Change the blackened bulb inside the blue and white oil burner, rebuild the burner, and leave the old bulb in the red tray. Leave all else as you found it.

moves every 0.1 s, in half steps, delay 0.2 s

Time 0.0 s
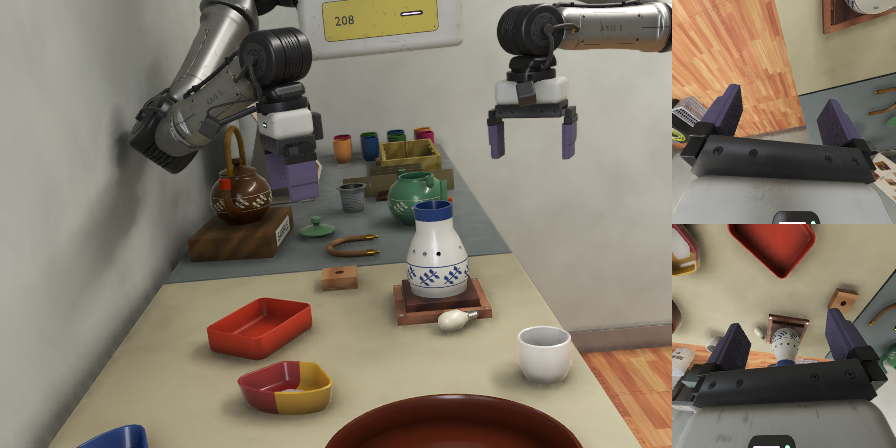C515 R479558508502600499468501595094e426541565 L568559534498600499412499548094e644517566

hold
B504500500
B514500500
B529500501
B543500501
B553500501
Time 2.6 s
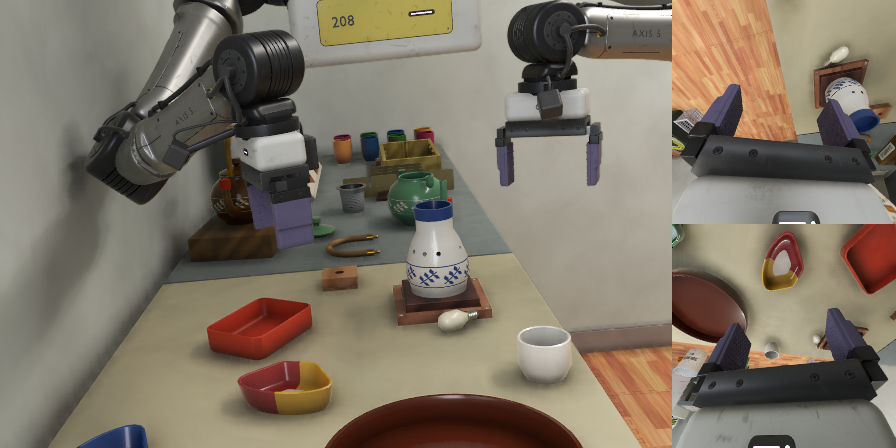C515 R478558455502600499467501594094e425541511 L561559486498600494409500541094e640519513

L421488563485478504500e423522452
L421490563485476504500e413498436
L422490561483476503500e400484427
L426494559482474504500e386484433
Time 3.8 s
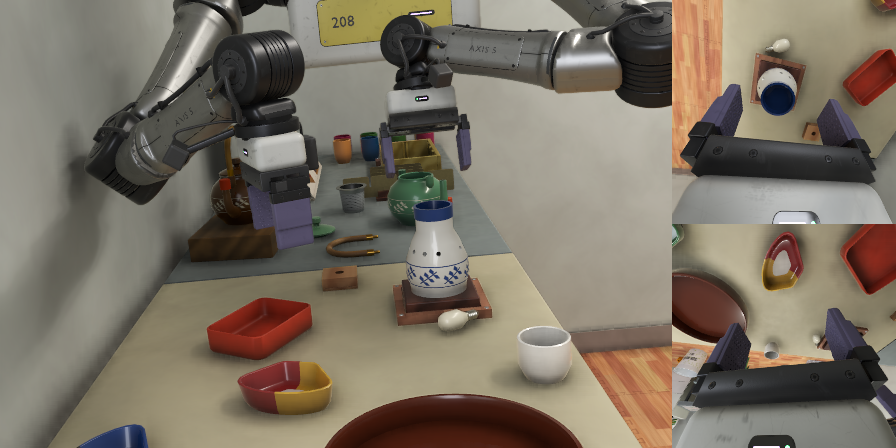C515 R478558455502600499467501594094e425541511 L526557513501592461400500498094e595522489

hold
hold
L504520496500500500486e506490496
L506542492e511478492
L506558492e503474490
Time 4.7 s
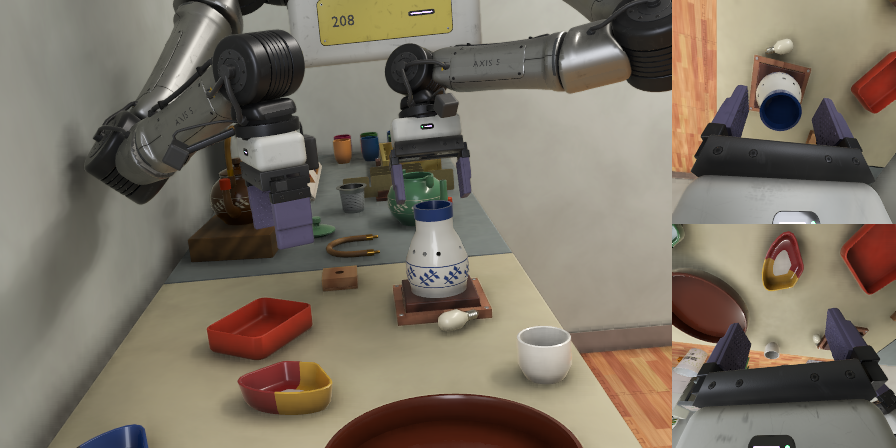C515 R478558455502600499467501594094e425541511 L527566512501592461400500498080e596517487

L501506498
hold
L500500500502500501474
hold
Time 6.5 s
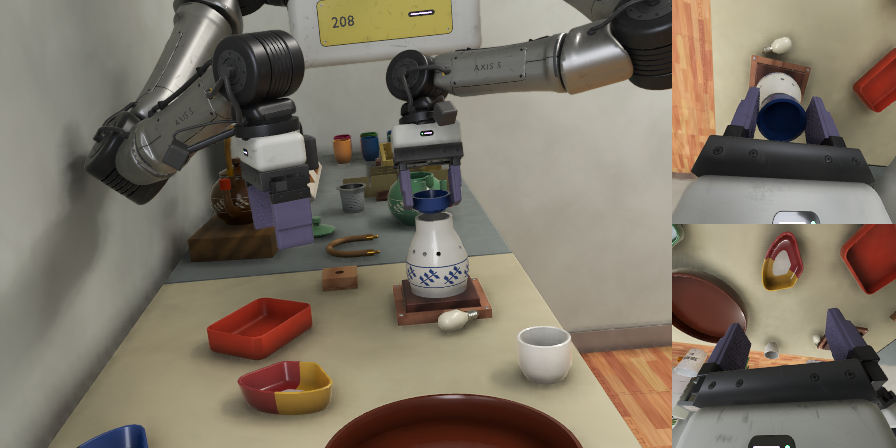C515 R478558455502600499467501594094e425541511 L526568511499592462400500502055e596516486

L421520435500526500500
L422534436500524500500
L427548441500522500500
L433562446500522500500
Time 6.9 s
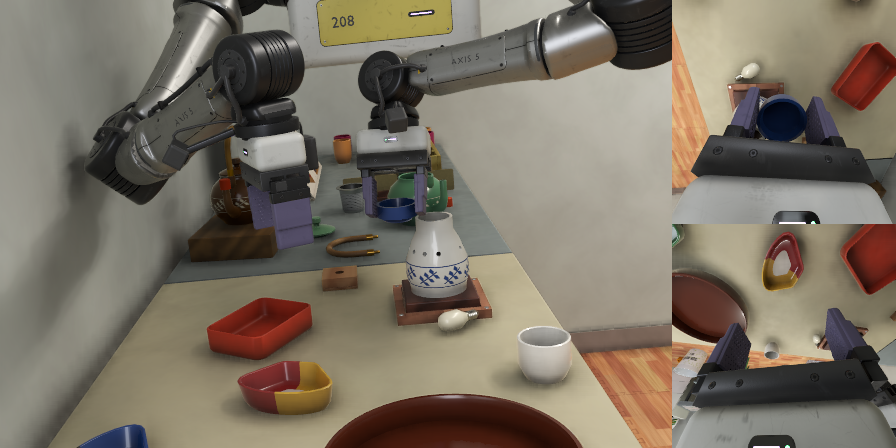C515 R478558455502600499467501594094e425541511 L513568500492592463402500521055e588510483

L444576456499522502500
L455588464499520502500
L471596477500518500500
L482594487500516500500
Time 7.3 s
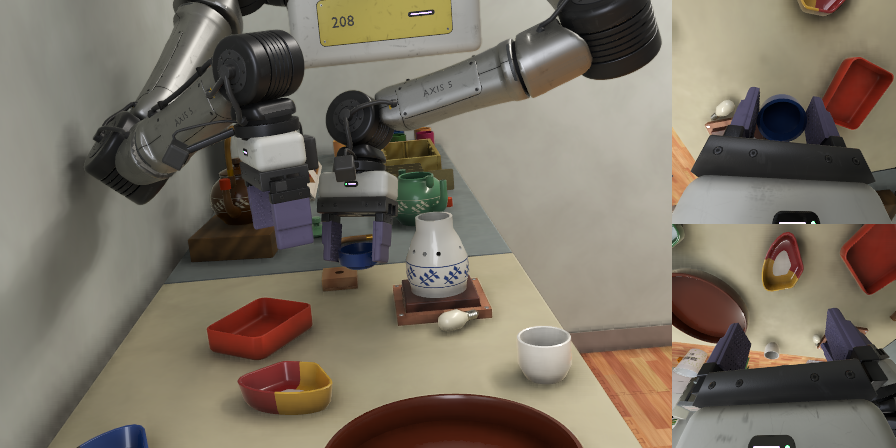C515 R478558455502600499467501594094e425541511 L496581487486592465408500538055e578513483

L493580496500512500500
L499560502
L502542501
L500528500
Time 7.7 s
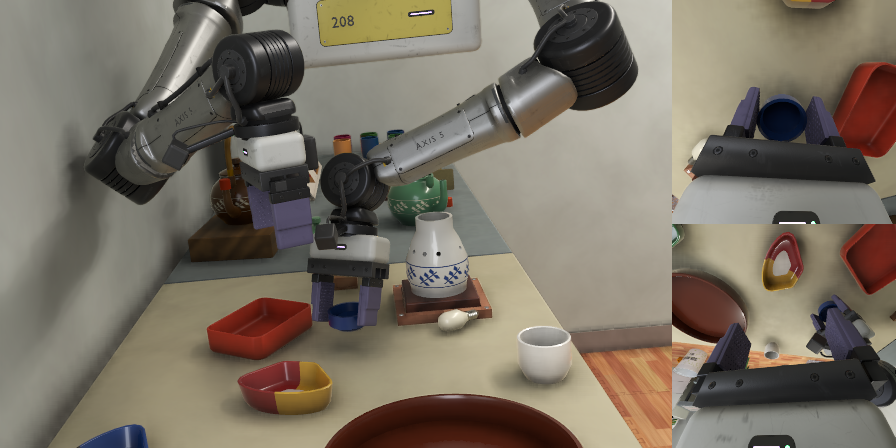C515 R478558455502600499467501594094e425541511 L492598483482593466412500548055e573521487

L499514502
hold
L502508501500500500500
hold
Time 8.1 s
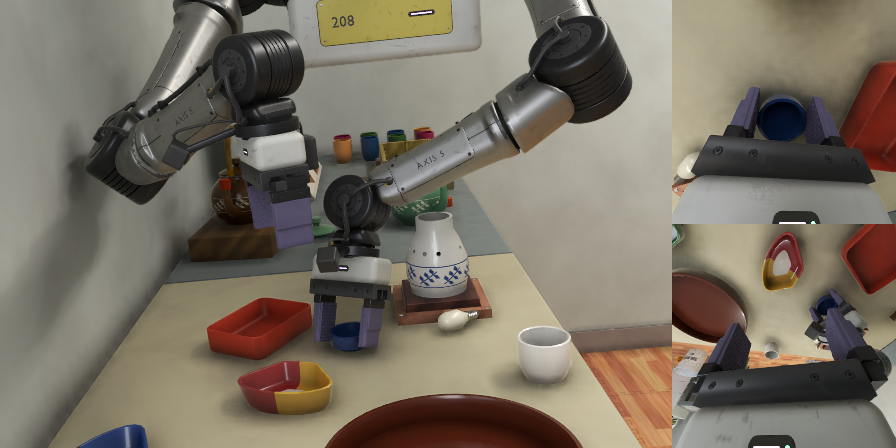C515 R478558455502600499467501594094e425541511 L492605483481592467413500549056e572525489

L502508501500500500520
hold
hold
hold
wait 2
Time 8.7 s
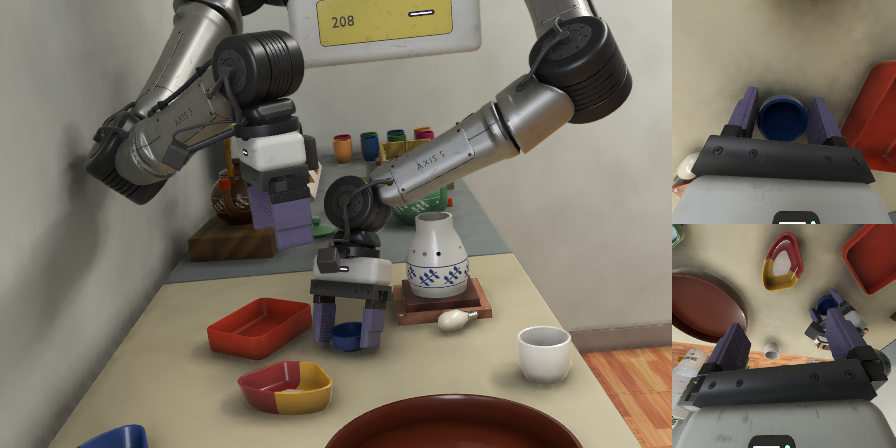C515 R478558455502600499467501594094e425541511 L492606483482592467413500549063e572525489

hold
hold
hold
hold
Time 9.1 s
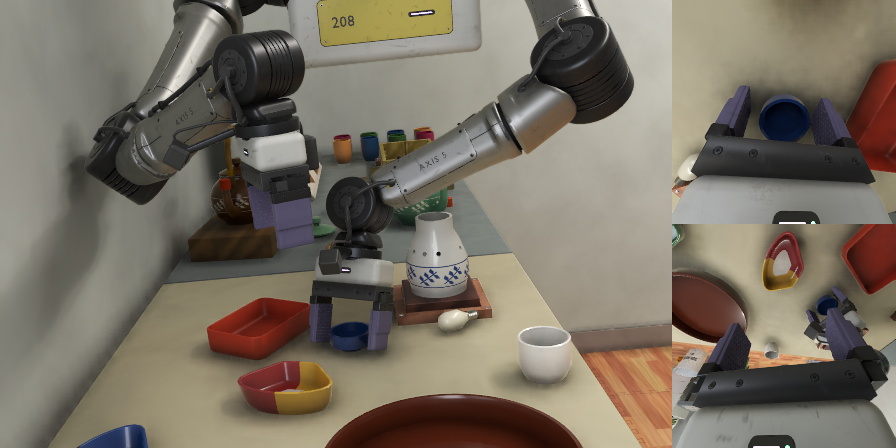C515 R478558455502600499467501594094e425541511 L492606483481593467413500550075e572525489

hold
L496482503500500500505
L498458504500498500500
L508428506500494500500
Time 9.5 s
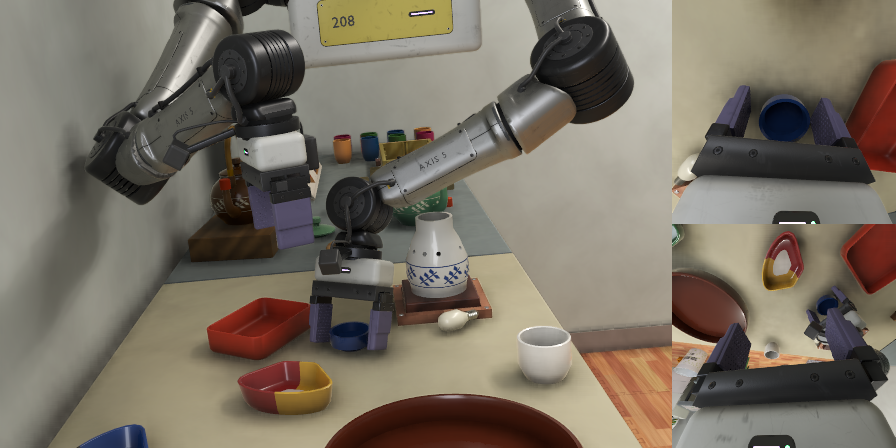C515 R478558455502600499467501594094e425541511 L492606483481593467413500550076e572525489

L522412513500490500500
L538408526500486500500
L551416541500486500500
L562424551500486500500
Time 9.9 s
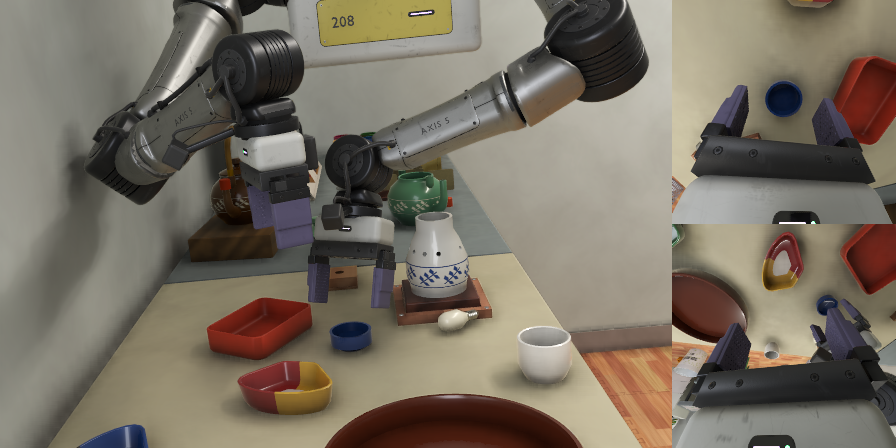C515 R478558455502600499467501594094e425541511 L494592485482592466411500546080e576518485

L570434557500488500500
L572442561498488499500
L576448563501486498500
L576458563501484498500
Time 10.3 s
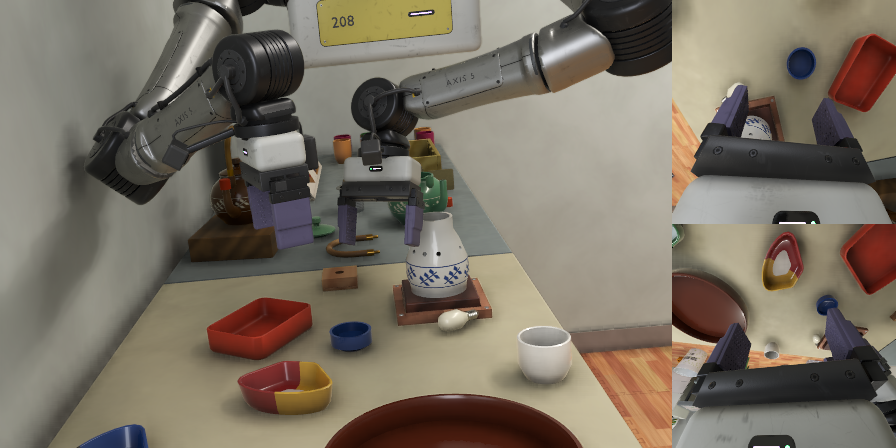C515 R478558455502600499467501594094e425541511 L508574497485592464407499537080e586511483

L573468559500484500500
L555486546500486500500
L533500528501488498500
L513506513501492498500
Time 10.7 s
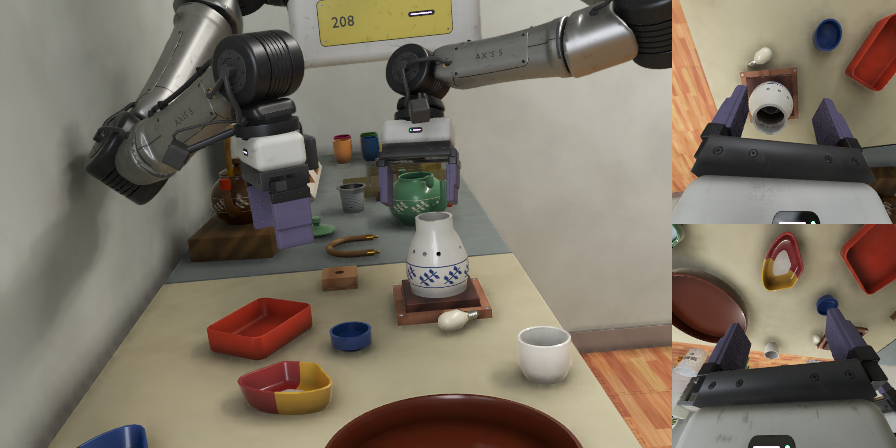C515 R478558455502600499467501594094e425541511 L523566510489592463404499527080e596510484

L506504505
L504502502500498500500
hold
hold
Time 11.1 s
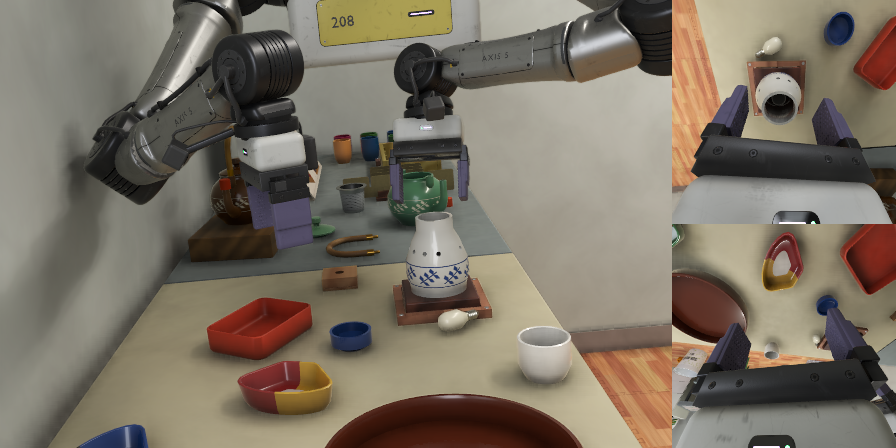C515 R478558455502600499467501594094e425541511 L526567512491592463402500522080e598512486

hold
L500512500
L500526500
L500536500
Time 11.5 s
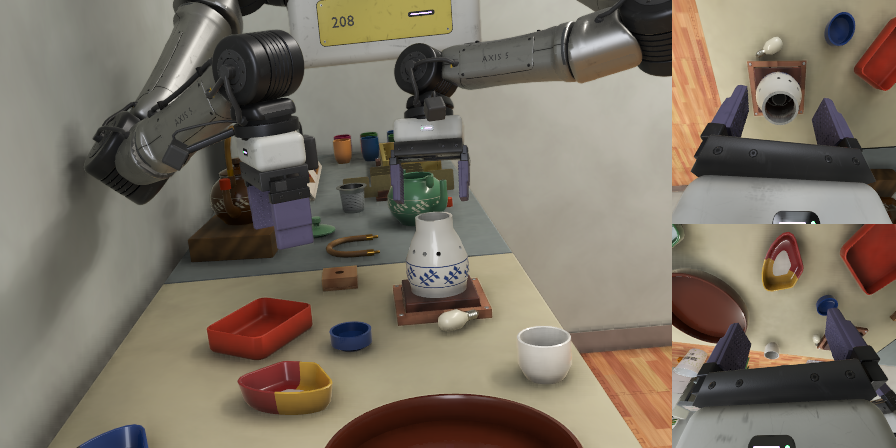C515 R478558455502600499467501594094e425541511 L526567512492592462402500521080e598513486

L500536500
L502530501
L500522500
hold
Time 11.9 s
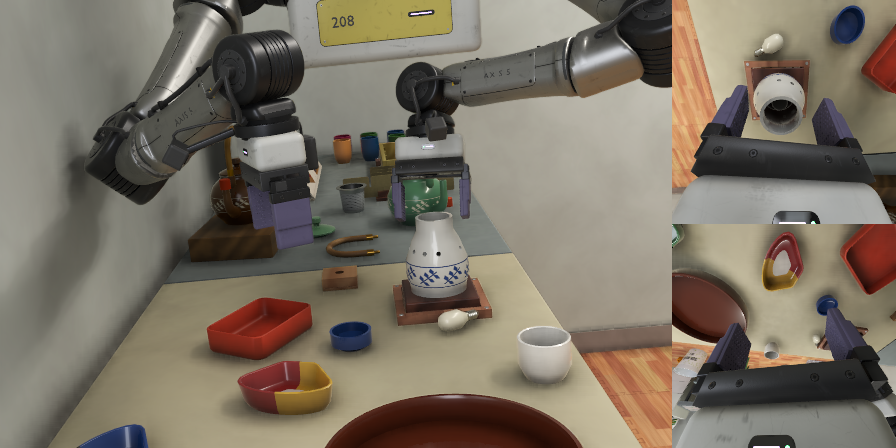C515 R478558455502600499467501594094e425541511 L526574512492592463402500521080e599516487

hold
L500500500
L500500500500500500470
hold
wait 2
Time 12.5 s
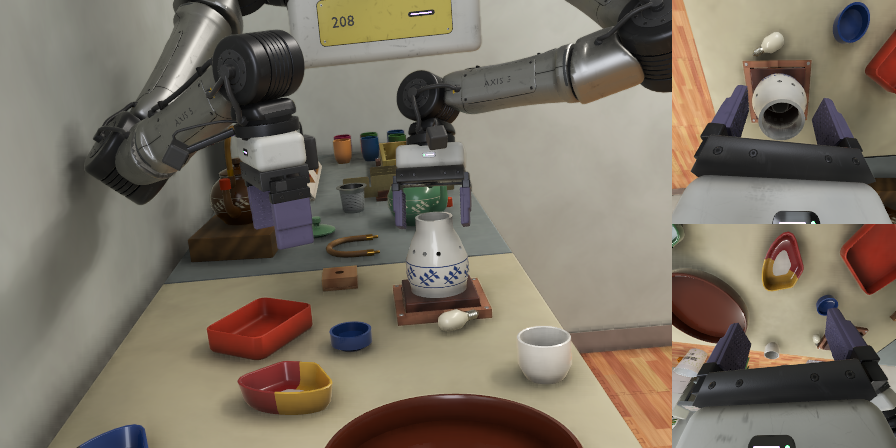C515 R478558455502600499467501594094e425541511 L526576512492592463402500521080e599518488

hold
hold
hold
hold
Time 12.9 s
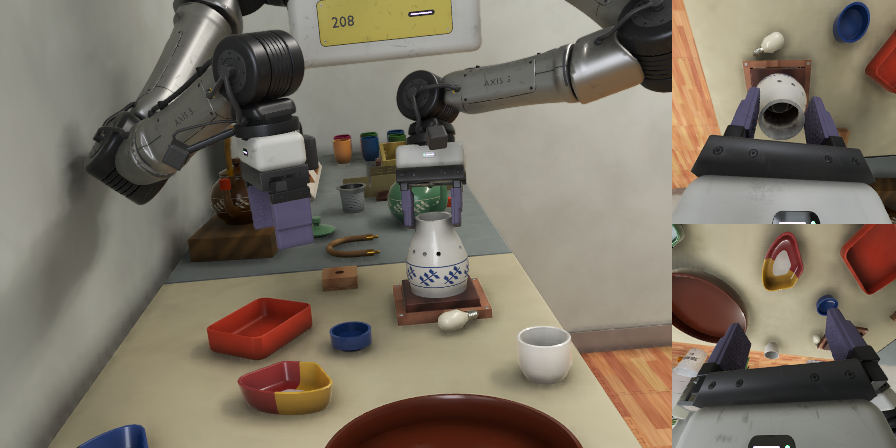C515 R478558455502600499467501594094e425541511 L526576512492592463402500521052e599518488

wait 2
L500480500500500500496
L500458500
L501430498
L501412494
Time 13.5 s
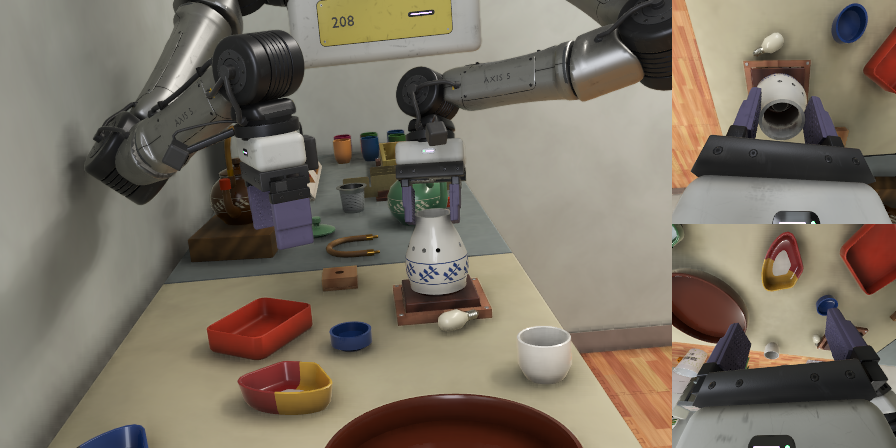C515 R478558455502600499467501594094e425541511 L526574512492592463402500521052e599517488

L501422471
L500448442500498500500
L503482414
L503508401500498500500
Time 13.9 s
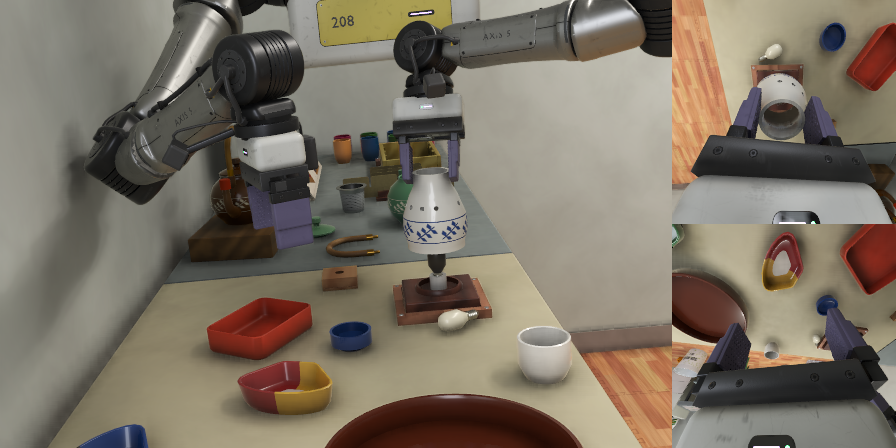C515 R478558455502600499467501594094e425541511 L526559510492592463402500522052e599507484

L503524396
L503530396
L504536399498498499500
L504546403
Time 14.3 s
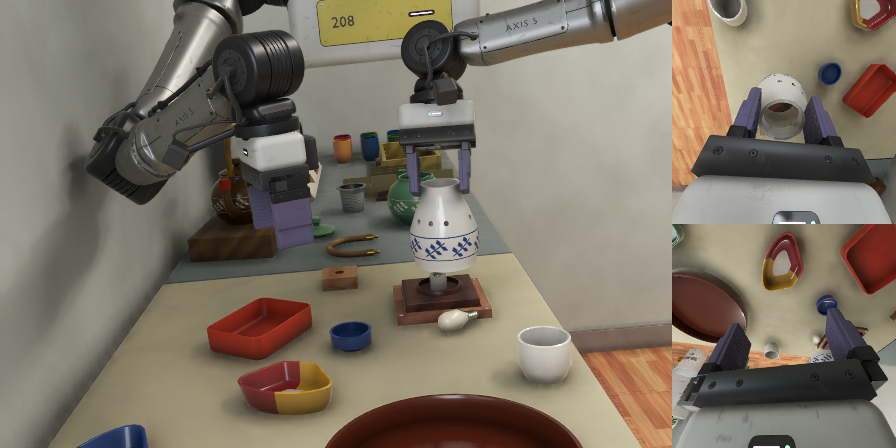C515 R478558455502600499467501594094e425541511 L527559490492593463402500520052e607500485

L502558416
L501568431
L501568458
L501560485499498502500
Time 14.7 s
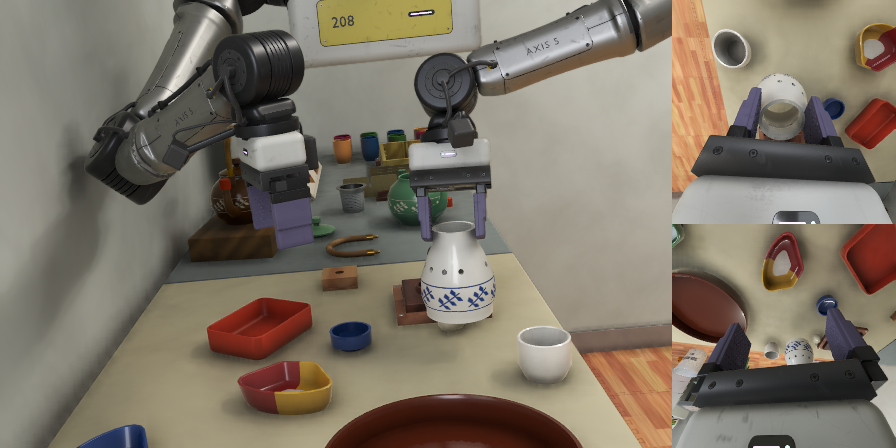C515 R478558455502600499467501594094e425541511 L527571468493592462402500519052e609502486

L500546500
L499530502500500500500
L499514502
hold
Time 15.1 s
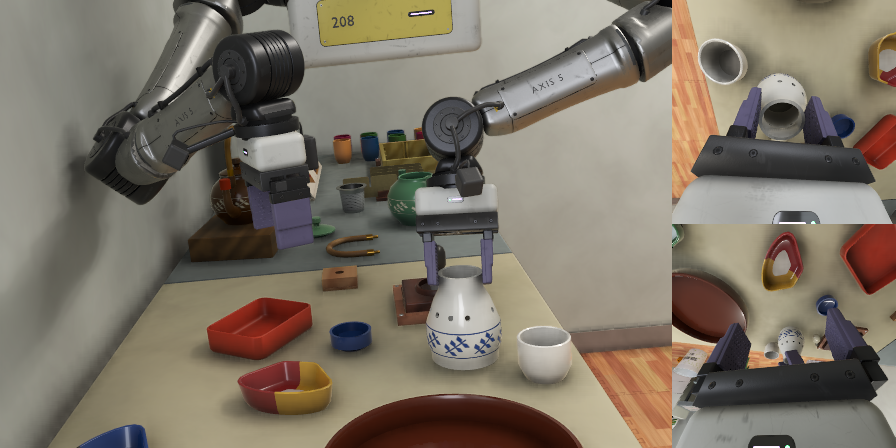C515 R478558455502600499467501594094e425541511 L528582464493592462402500518052e607508487

hold
hold
L500502500500500500524
hold
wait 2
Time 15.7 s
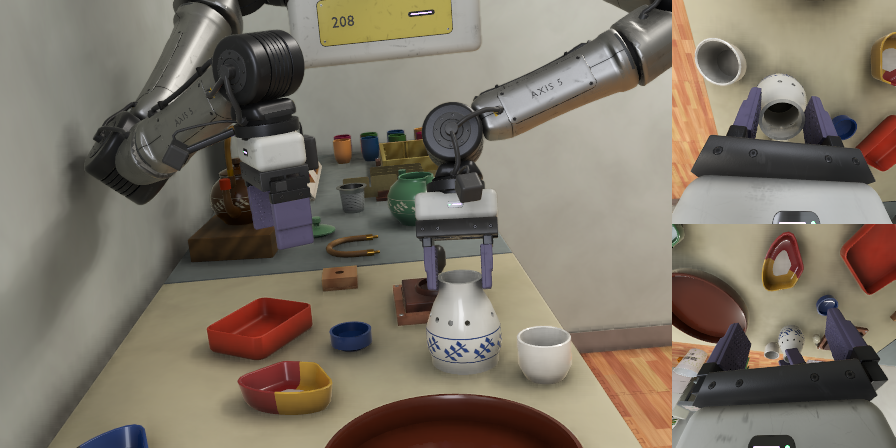C515 R478558455502600499467501594094e425541511 L528583464493592462402500518052e606509487

hold
hold
hold
hold
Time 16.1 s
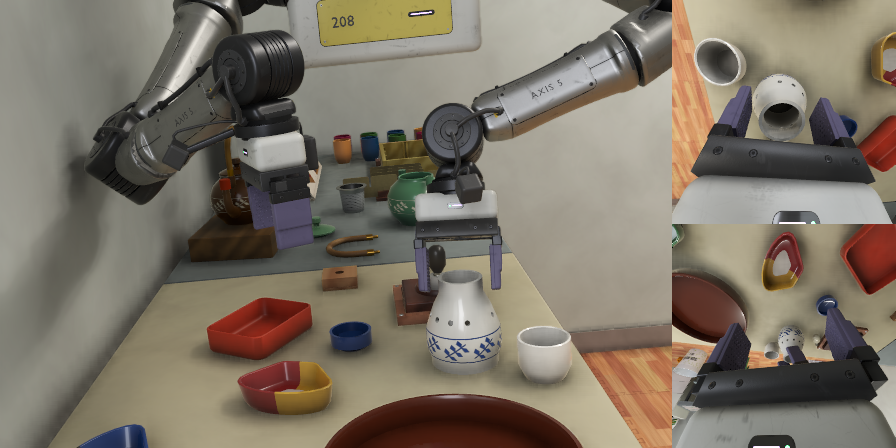C515 R478558455502600499467501594094e425541511 L528583464493592462402500518072e606510487

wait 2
L500482500
L500464504503502499468
L499456520509508496500
L500464545514516494500
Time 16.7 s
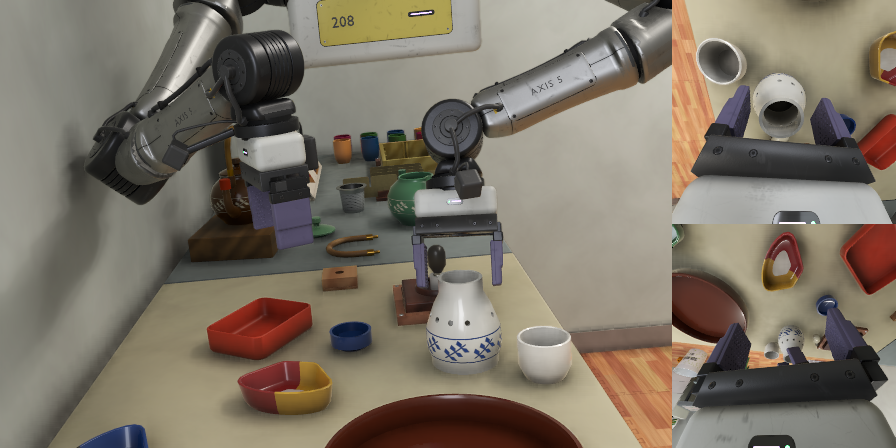C515 R478558455502600499467501594094e425541511 L527581465493592462402500519076e607509487

L498476575519520494500
L499490600520520492500
L499500609518518491500
L498506611517518493500
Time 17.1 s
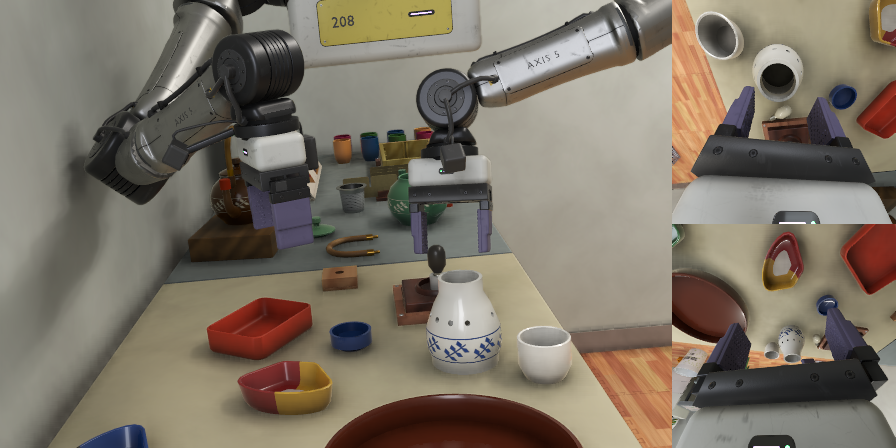C515 R478558455502600499467501594094e425541511 L527574476493596473405501530062e608503486

L498510611517518493500
L498514611517518493500
L500522603519518494500
L500526589520520492500
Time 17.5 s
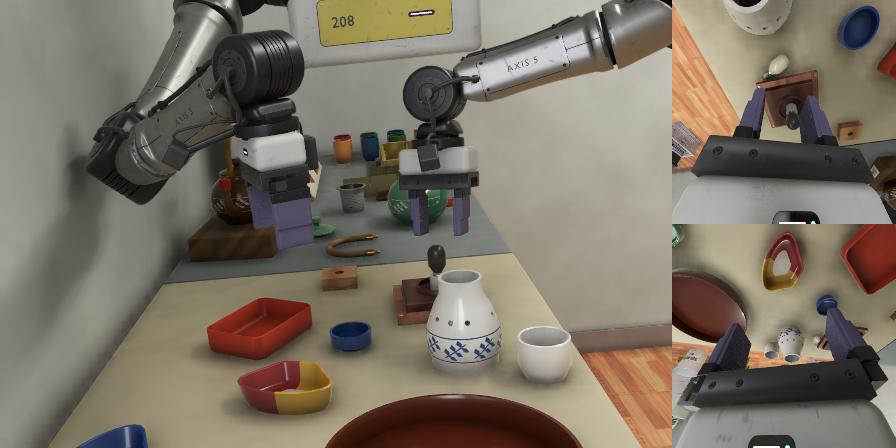C515 R478558455502600499467501594094e425541511 L527575500496599486410502543044e605506486

L500524558517516493500
L500516527511510496500
L501510507505506498500
L501504503
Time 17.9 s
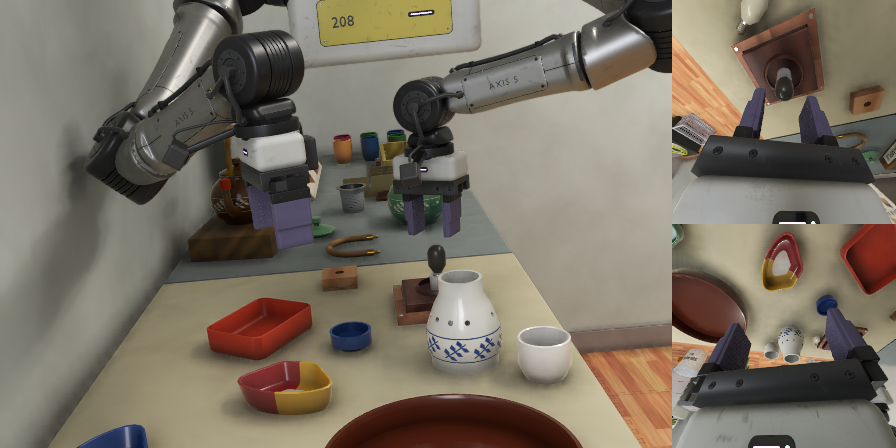C515 R478558455502600499467501594094e425541511 L527580516499600498416500554044e600512486

hold
L500500500
hold
hold
L500516500
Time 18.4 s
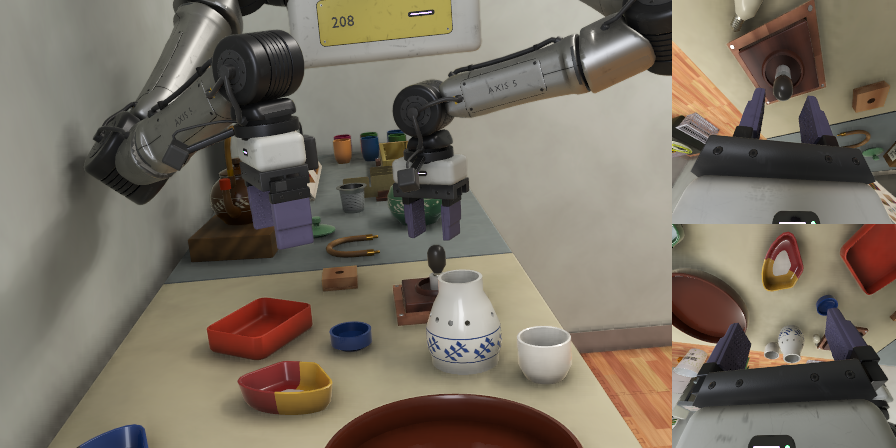C515 R478558455502600499467501594094e425541511 L527581517500600500417500555044e599513486

L500532500
L500544500
L500544500
L500536500
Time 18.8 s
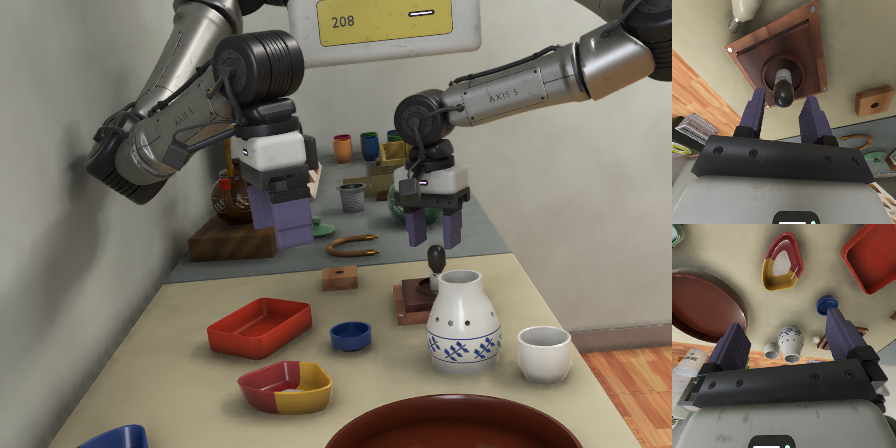C515 R478558455502600499467501594094e425541511 L527585516500600500417500555044e599514487

L500524500
L500512500
hold
hold
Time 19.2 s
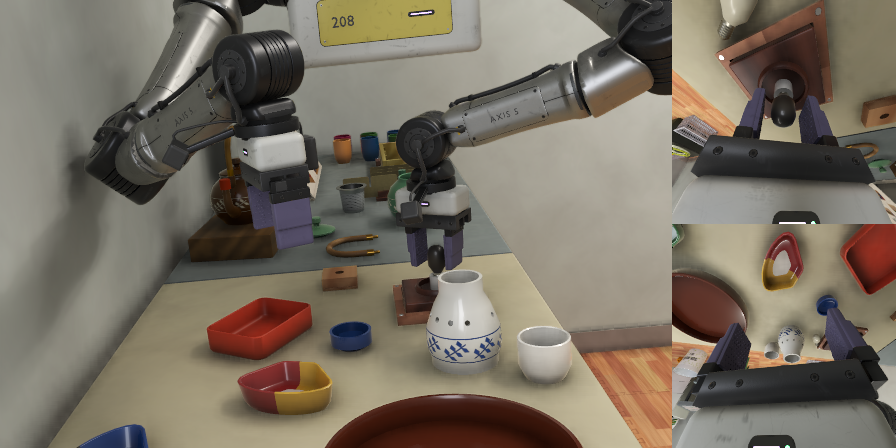C515 R478558455502600499467501594094e425541511 L527592516500600500417500555044e599519488

L500500500500500500478
hold
hold
hold
hold
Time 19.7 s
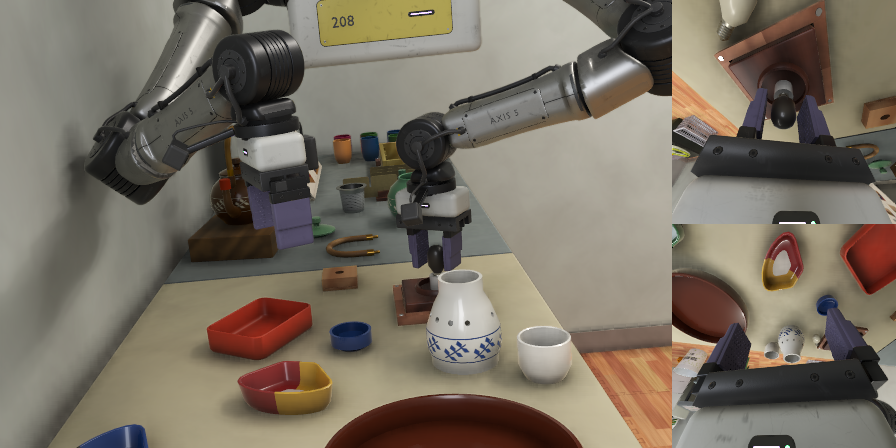C515 R478558455502600499467501594094e425541511 L527592516500600500417500555035e599519489

hold
L500500500500496500500
L500500500500478500496
L500500500500454500500
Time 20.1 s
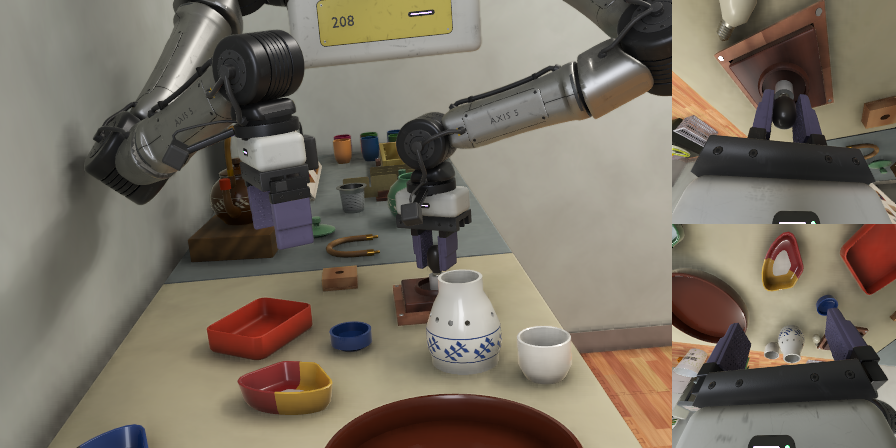C515 R478558455502600499467501594094e425541511 L527592516500600500417500555025e599519489

L500500500500426500500
L500500500500404500500
L500500500500394500500
L500500500500394500500
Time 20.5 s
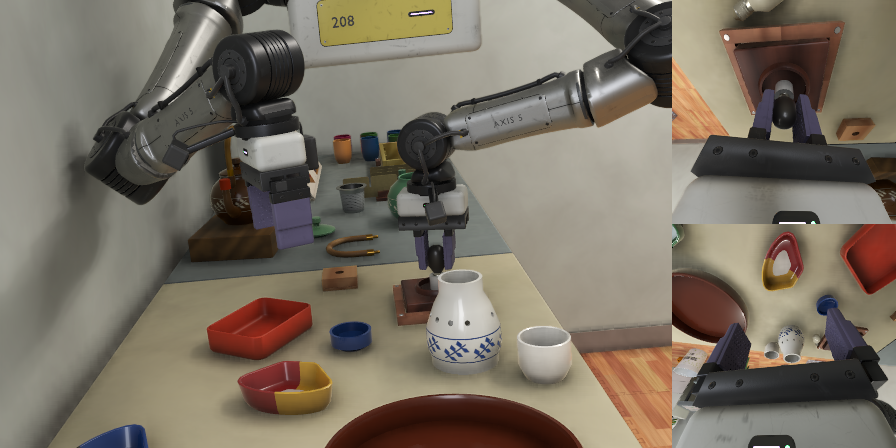C515 R478558455502600499467501594094e425541511 L527592516500600500402500518025e601523491

L500500500500394500500
L500500500500394500500
L500500500500392500500e512542538
L500500500500392500500
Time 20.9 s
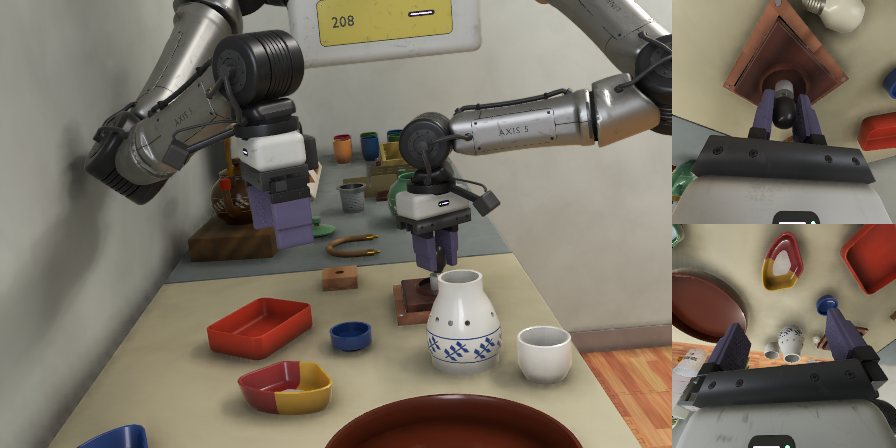C515 R478558455502600499467501594094e425541511 L527592516500600500418500443025e606533499

L500500500500394500500
L500500500500394500500
L499500502500392500500
L500500500500392500500
